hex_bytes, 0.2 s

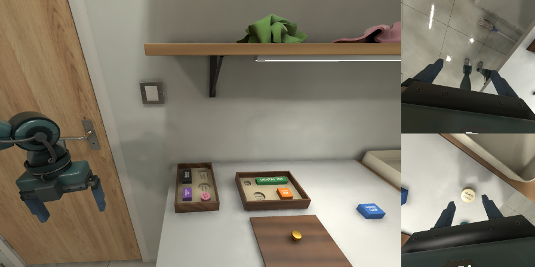R 699 425 207, 2 100 2, 73 0 -69, 62. L -299 347 275, 0 100 -1, 97 0 24, 110. Base. Camera 509, 0 46 89, 100 0 0

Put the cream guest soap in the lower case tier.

7D77F88B28008008006FF800800800800800800000800800800
